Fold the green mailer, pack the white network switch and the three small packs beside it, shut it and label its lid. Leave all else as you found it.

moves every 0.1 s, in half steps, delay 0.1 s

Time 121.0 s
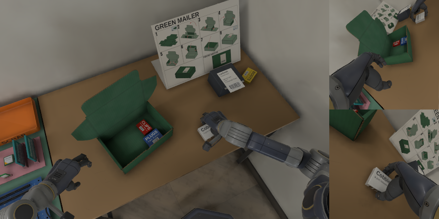C563 R547716340513599508451499587061t515508625i523585625m506583626r490540566l479539560e627685291 L429686287507598518464519409053t515487624i524419625m506419625r490460566l479461560e434656182

Rt500499500i500495500m500495500
Ri500495500m500500499
Ri500495500
Ri500495500m500501500
Ri500495500
R502494498i500495500
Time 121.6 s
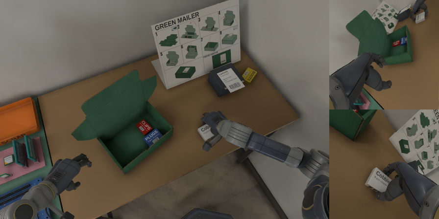C563 R547716340513599508451499587059t515507625i523580625m506581625r490540566l479539560e627685291 L429686287507598518464519409053t515487624i524419625m506419625r490460566l479461560e434656182

R502486498t500505500i500498500m500497500
R502468498t501517499i500495499m500493498r500500497l500500498
R502458498t502527497i499490499m500489497l501500497
R502468500t502527496i499488498m499488497r500500497
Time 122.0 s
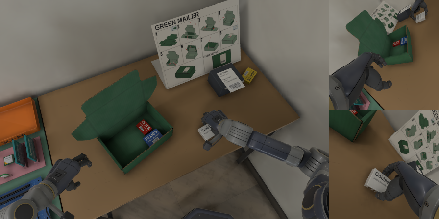C563 R547712339513599508451500587056t515509625i524579625m507580625r490540565l479539559e627683294 L429686287507598518464519409053t515487624i524419625m506419625r490460566l479461560e434656182

Rt501528496i499485498m499486497r500500497l501501497
Rr500500497
Rr500500497l500500498
R498492498500496500500r500500497l500500498
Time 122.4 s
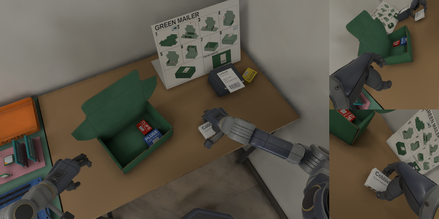C563 R547709340513599508451500587055t515510625i524579625m506579625r490540561l479540555e626683295 L429686287507598518464519409053t515487624i524419625m506419625r490460566l479461560e434656182

R478458494500486500500e489474537
R453424491500472500500r500501497l500501498e474456564
R424422487500452500500e460448573
R401438483500438500500e449450570
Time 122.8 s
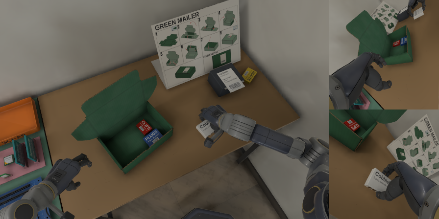C563 R540699339512599510438500578054t515510625i524578625m506579625r490541558l479541553e622675306 L429686287507598518464519409053t515487624i524419625m506419625r490460566l479461560e434656182

R388456482500430500500r499501499l500501498e441452563
R382468481500428500500
R380482482500426502500
R380492482500424502500r500502499
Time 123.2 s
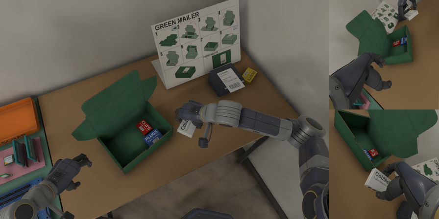C563 R515690335507599514407501537054t515510625i524578625m506579625r490542556l478542551e607665318 L429686287507598518464519409053t515487624i524419625m506419625r490460566l479461560e434656182

R380496482500424502500
R378498482500424502500
R378500484500424502500
R383504485500426502500
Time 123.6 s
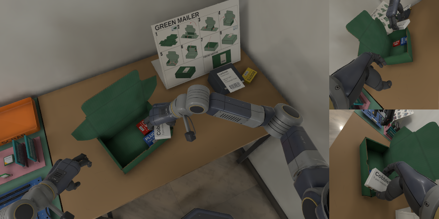C563 R488689331498599515402501480054t515510625i524578625m506579625r490543556l478542551e584659323 L429686287507598518464519409053t515487624i524419625m506419625r490460566l479461560e434656182

R397516486500436502500
R414530489500446502500
R439550492500460502500e410486469
R470582494500480502500e452512473
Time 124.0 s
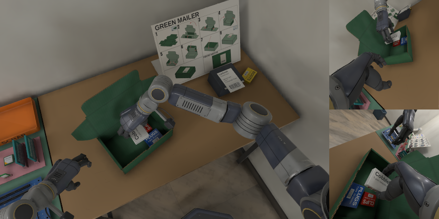C563 R466694328491599512421501439054t515510625i524578625m506579625r490543556l478542551e560654317 L429686286507598518464519409053t515487624i524419625m506419625r490460566l479461560e434656182

R496594499500494502500
R506580501
R506554501
R504534499
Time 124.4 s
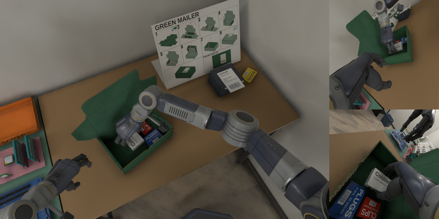C563 R463712328490599511424500435054t515510625i524578625m506579625r490543556l478542551e557660314 L429686287507598518464519409053t515487624i524419625m506419625r490460566l479461560e434656182

R504518499
hold
hold
hold
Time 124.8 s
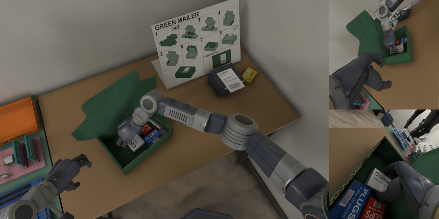C563 R463714328489599512424499435054t515509625i524578625m506579625r490543556l478542551e557661313 L429686286507598518464519409053t515487624i524419625m506419625r490460566l479461560e434656182

R504508499t501516499i499492499m500493499
Rt500501500i500499500m500499500
Rt500499500i500501500m500501500
Rt500498500i500503500m500503500
R504502501t500497500i500504500m500504500
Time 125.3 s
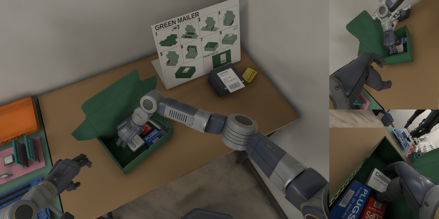C563 R463715328490599512424500435058t514507625i524580625m506580625r490543556l478542551e557661313 L429686286507598518464519409053t515487624i524419625m506419625r490460566l479461560e434656182

Rt500494500i500510500m500508500r500499502l500499501
Rt500487499i500521499m500516500r500498504l500499503
Rt501483498i500529496m500522500r500496505l501498506
Ri500519497r500499506
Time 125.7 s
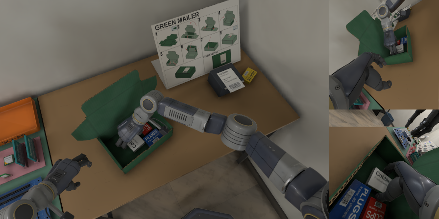C563 R463715328490599512424500435082t514498624i524596625m506593625r490542559l478541553e557661313 L429686286507598518464519409053t515487624i524419625m506419625r490460566l479461560e434656182

Ri500505500r500500504l500499502
Rm500502500r500501503l500500502
Ri500496502r500500502
Ri500498501r500500502l501499502
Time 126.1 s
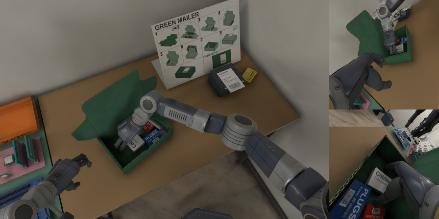C563 R463715328490599512424500435096t515488623i524607624m506606625r490541564l478539557e557661313 L429686286507598518464519409053t515487624i524419625m506419625r490460566l479461560e434656182

Rl500500502
Rr500500501l500500502
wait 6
R504496499
R504488499
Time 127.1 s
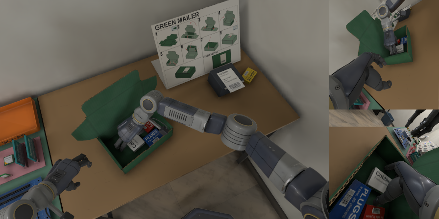C563 R463715328490599512424500435096t515488623i524605624m506606625r490541566l478539560e557661313 L429686286507598518464519409053t515487624i524419625m506419625r490460566l479461560e434656182

R502474500
R502452500
R504422499t500501501
R515402505500508500500e515462525
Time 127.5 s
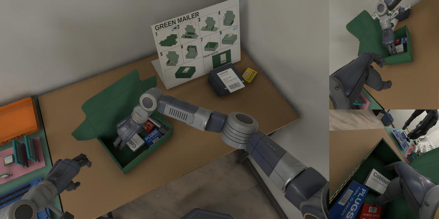C563 R463708328490599512424500435096t515487623i524605624m506606625r490541566l478539560e558658315 L429686286507598518464519409053t515487624i524419625m506419625r490460566l479461560e434656182

R539402519500522500500e546466536
R567426537498538498500e575484536
R595464554496554499500e602508530
R609490564496566499500e614520520
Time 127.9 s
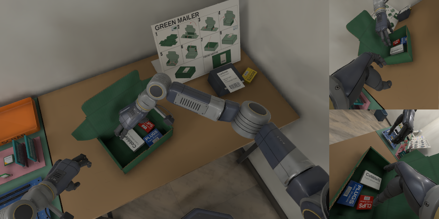C563 R473690334493599513412500452096t515489623i524605624m506606625r490541566l478539560e574654323 L429686286507598518464519409053t515487624i524419625m506419625r490460566l479461560e434656182

R614498567496570499500e612522508
R612498567496568499500e604516499
R611500565496568499500e594514491
R611498565496568501500e585514485
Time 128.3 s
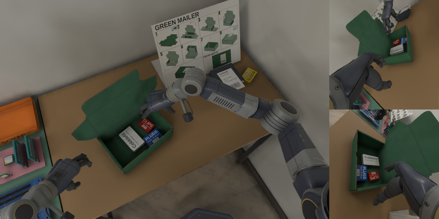C563 R498690349500599512400500502096t515489623i524605624m506606625r490541566l478539560e598659323 L429686287507598518464519409053t515487624i524419625m506419625r490460566l479461560e434656182

R614500567496568501500e576510482
R614500569496570501500e567510480
R612500567496570501500e557506480
R612498567496568501500e549504482
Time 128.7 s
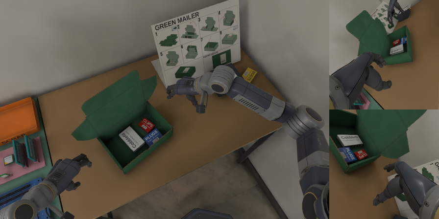C563 R523690364504600508414499552096t515489623i524605624m506606625r490541566l478539560e614661318 L429686287507598518464519409053t515487624i524419625m506419625r490460566l479461560e434656182

R614498567496568501500e542502483
R614498567498568502500e533502483
R614498567498568502500e526500487
R614500567498568502500e519496492
